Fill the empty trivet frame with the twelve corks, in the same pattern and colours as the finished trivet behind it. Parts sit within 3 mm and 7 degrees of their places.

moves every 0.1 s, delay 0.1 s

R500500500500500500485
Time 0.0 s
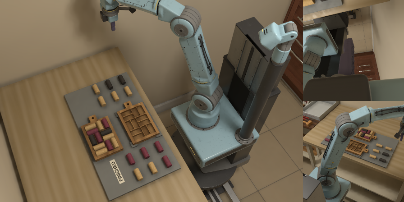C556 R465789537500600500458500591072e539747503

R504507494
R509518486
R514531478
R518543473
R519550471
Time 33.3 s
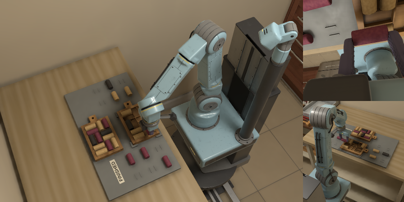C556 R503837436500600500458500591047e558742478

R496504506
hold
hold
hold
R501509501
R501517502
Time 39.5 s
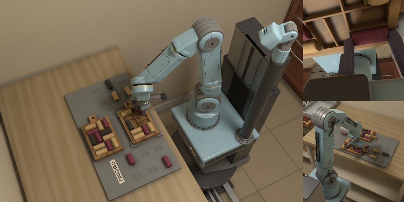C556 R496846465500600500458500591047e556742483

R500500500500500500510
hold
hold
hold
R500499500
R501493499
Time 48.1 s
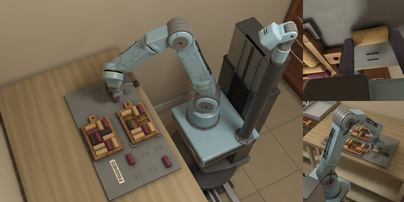C556 R467849484500600500458500591047e532748489

R500500500500500500490
R500500500500500500490
R500498500500500500490
R500487500
R501477498500502500500
R506474491500511500500
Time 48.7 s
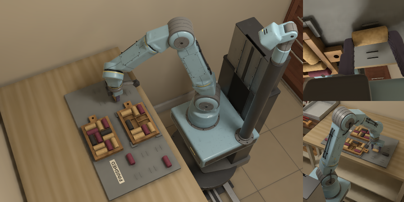C556 R467846484500600500458500591047e534748489

R512478482500521500500
R517483474500531500500
R520488469500538500500
R521493469500539500500
R522496471500539500500
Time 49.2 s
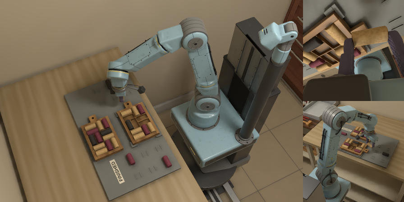C556 R474835473500600500501500600047e545744484

R522499472500540500500
R522501473500539500500
R522505474499539500500
R522507476499538500500
R519509481500532500500
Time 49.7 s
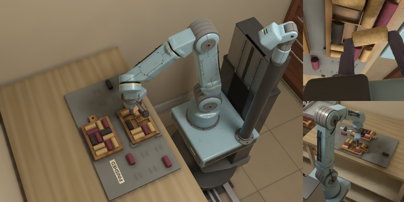C556 R486835458500600500569500573047e553742481

R514509487500525500500
R507507493500515500500
hold
hold
hold
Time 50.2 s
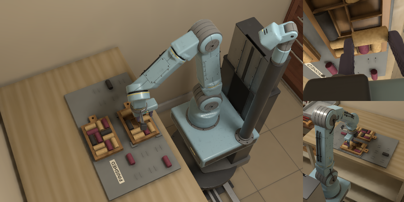C556 R492839452500600500591500541047e554742480

hold
R500509500
R501517500500499500500
R500518499
R500514499
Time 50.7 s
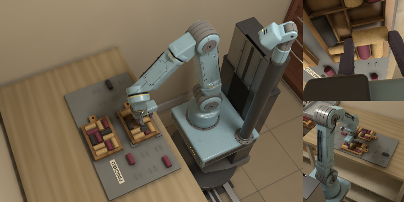C556 R493844452500600500591500542047e552743479

R500508500
hold
hold
hold
R500500500500499500510
hold
